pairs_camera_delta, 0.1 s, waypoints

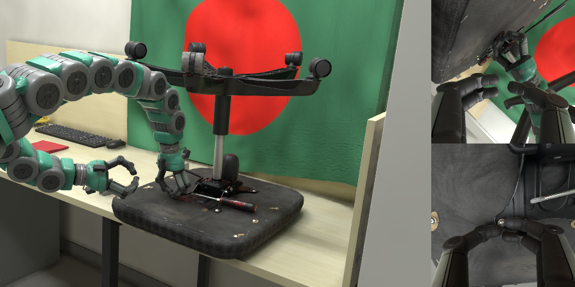R -132 160 1436, 4 94 33, 81 17 -57, 0, tips 0 -10 129, 12 10 131, -12 5 129. L -223 96 1325, 88 7 47, -23 -80 55, 12, tips 0 15 129, 12 -14 130, -12 -14 130. Camera 591, 7 -97 -25

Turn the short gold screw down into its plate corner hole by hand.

R: position x=-2 y=-2 z=+6 rotation rx=+1.8 ry=+41.1 rz=+14.4 grip=-1 thumb thumb_x=+0 thumb_y=+2 thumb_z=-1 index index_x=+0 index_y=-4 index_z=-2 middle middle_x=+0 middle_y=+1 middle_z=-1 | L: position x=+0 y=+0 z=+0 rotation rx=-0.1 ry=+0.0 rz=+0.4 grip=-1 thumb thumb_x=+0 thumb_y=+0 thumb_z=+0 index index_x=+0 index_y=+1 index_z=+0 middle middle_x=+0 middle_y=+0 middle_z=+0
